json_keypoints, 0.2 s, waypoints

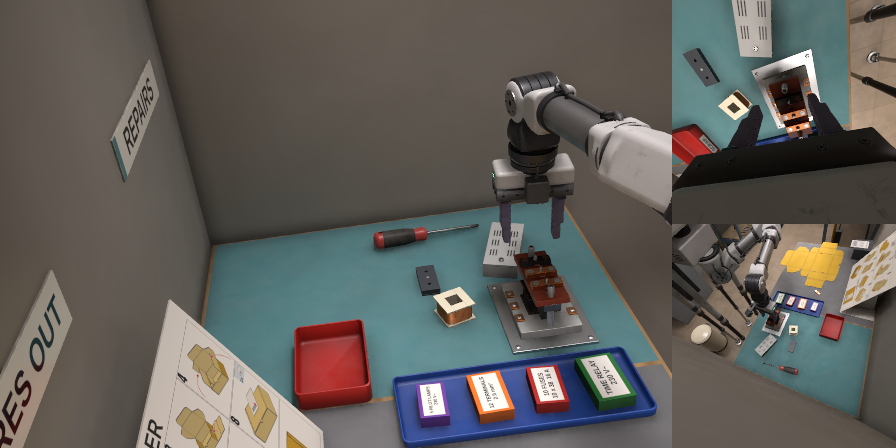R 570 -121 133, 0 -1 -100, -100 9 0, 64. Base. Camera 846 821 785, 2 -85 -53, -99 6 -13
{"arm": {"points": [569.3, -119.3, 253.0, 611.2, -124.5, 133.2, 527.9, -116.9, 132.9]}, "base": [0.0, 0.0, 0.000]}

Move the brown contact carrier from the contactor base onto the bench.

{"arm": {"points": [565.7, -79.6, 247.0, 607.3, -80.4, 126.9, 523.6, -80.3, 127.1]}, "base": [-0.1, -0.1, 0.000]}
